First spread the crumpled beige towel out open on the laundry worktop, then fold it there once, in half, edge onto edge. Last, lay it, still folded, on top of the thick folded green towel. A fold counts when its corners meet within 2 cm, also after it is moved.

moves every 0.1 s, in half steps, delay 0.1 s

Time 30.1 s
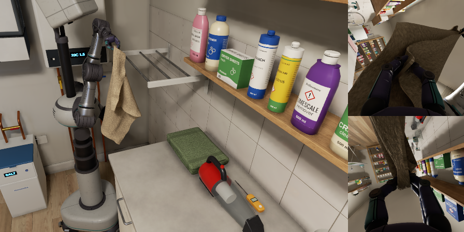C531 R442581517556537425582487555002t500486595i508497595m492501597e404618538 L444676527533440427449424540000t500506597i508500597m492496598e400715602

R549508427498482513500e499494484 L501462496519492484500
R558512411499480516500e511492466 L501456496522492479500
R560514408496480517500 L501452496525492478500
R555518404496482512500 L499450494525492478500
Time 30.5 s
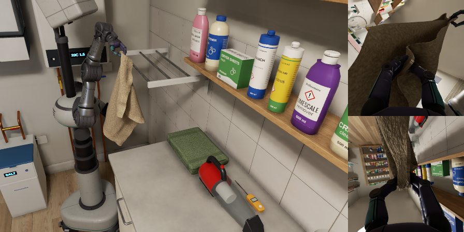C531 R454584499561542433575497566001t500487595i508498595m492501597e406616532 L444667526529447420436427525000t500506597i508500597m492496598e406708605

R547524401498484510500 L497452493525492478500
R540530401497486508500 L496452492525492478500
R536536400498488503500 L499452492525492478500
R528538400497492500500 L499452492523492477500
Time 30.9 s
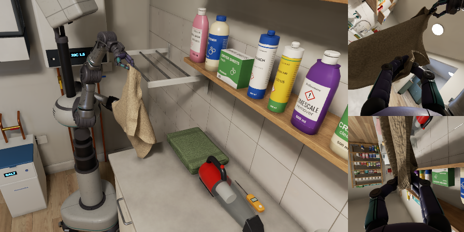C531 R463590477566545439567502574001t500487595i508498595m492501597e407615522 L444656524526458413424436508000t500505597i508500597m492496598e412695609

R521542400496496502500 L494454491523492477500
R509548399494500501500 L492456490525492478500
R500552402496504499500e513504482 L491458491524492480500
R493554405497506498500e515504479 L491460491522492479500
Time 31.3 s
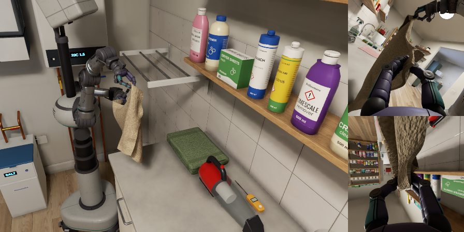C531 R465601455566543438567505574001t500487595i508498595m492501597e409615516 L442647522525470408414450493000t500505597i508500597m492496598e416678611

R489556404496508499500e512504472 L490462490522492479500
R482560407494512501500e510504472 L488464489522492479500
R473562413494514501500e508506474 L485466490521492481500
R466562420493516503500e507506476 L484468491523492482500
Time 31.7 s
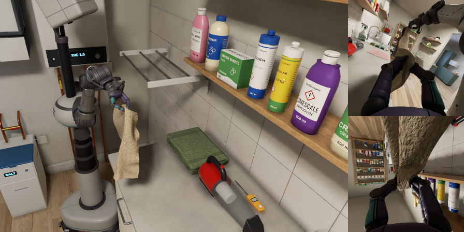C531 R461614435560541432572507569001t500487595i508498595m492501597e411616510 L440639519527481406408466480000t500505597i508500597m492496598e414661612

R460562425494518505500e506506477 L481472492521494483500
R460558435495520504500e507504480 L483476493519494484500
R462552446497518505500e507506480 L486482492515494486500
R465544459497516505500e506506485 L487486494511496488500
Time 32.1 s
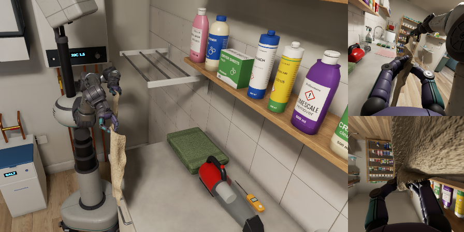C531 R452627421549540423581512558001t500487595i508497595m492501597e412617505 L437634517530491405406481472000t500505597i508500597m492496598e409647611

R469534468497512505500e504504488 L490490498510498490500
R477524477499508504500 L493494500507498493500
R486514485499506502500 L494496501504498498500
R494506491
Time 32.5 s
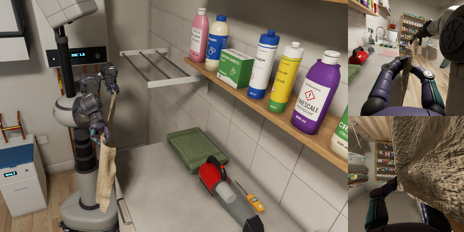C531 R446633416542541419584515551001t500487595i508497593m492501597e412618504 L435633516531494405405488470000t500505597i508500597m492496599e407643610

hold
L501500506500500500500
hold
hold
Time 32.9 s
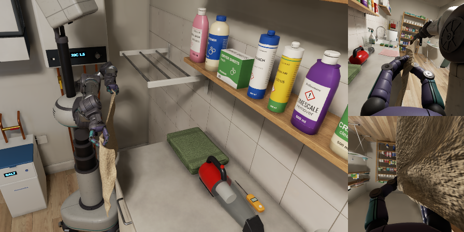C531 R446633415542541419585515551001t500487595i508497593m492501597e412618503 L435633516531495405405488470000t500505597i508500597m492496599e407642610

hold
hold
hold
hold
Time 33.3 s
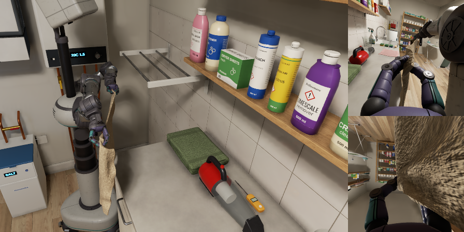C531 R446633415541541419585515551001t500487595i508497593m492501597e412618503 L435633516531495405405488470000t500505597i508500597m492496599e407642610

hold
hold
hold
hold
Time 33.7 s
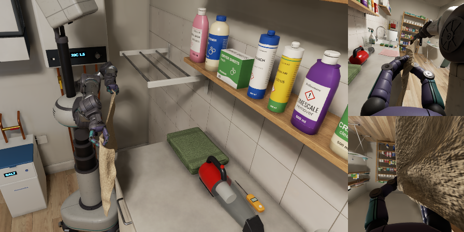C531 R446633415541541419585515551001t500487595i508497593m492501597e412618503 L435633516531495405405488470000t500505597i508500597m492496599e407642610

hold
hold
hold
hold
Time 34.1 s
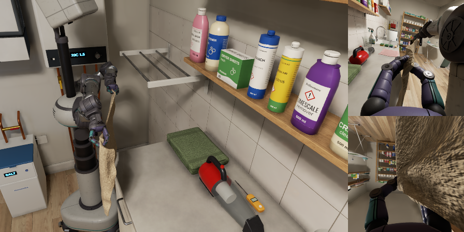C531 R446633415541541419585515551001t500487595i508497593m492501597e412618503 L435633516531495405405488470000t500505597i508500597m492496599e407642610

hold
hold
hold
hold
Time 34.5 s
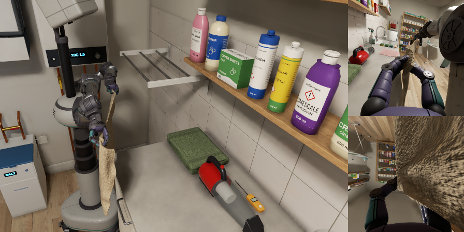C531 R446633415541541419585515551001t500487595i508497593m492501597e412618503 L435633516531495405405488470000t500505597i508500597m492496599e407642610

hold
hold
hold
hold
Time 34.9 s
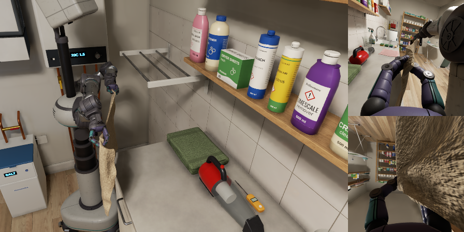C531 R446633415541541419585515551001t500487595i508497593m492501597e412618503 L435633516531495405405488470000t500505597i508500597m492496599e407642610

hold
hold
hold
hold
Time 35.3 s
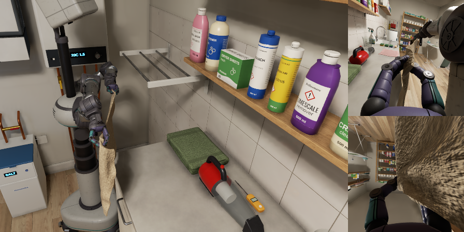C531 R446633415541541419585515551001t500487595i508497593m492501597e412618503 L435633516531495405405488470000t500505597i508500597m492496599e407642610

hold
hold
hold
hold
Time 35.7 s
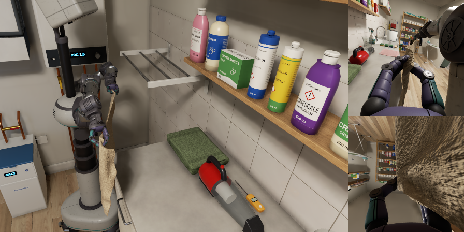C531 R446633415541541419585515551001t500487595i508497593m492501597e412618503 L435633516531495405405488470000t500505597i508500597m492496599e407642610

hold
hold
hold
hold
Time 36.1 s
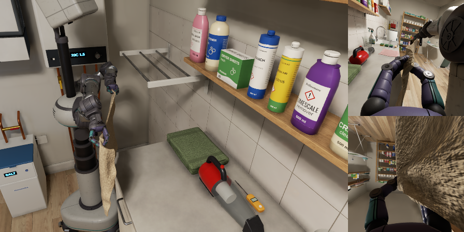C531 R446633415541541419585515551001t500487595i508497593m492501597e412618503 L435633516531495405405488470000t500505597i508500597m492496599e407642610

hold
hold
hold
hold
hold
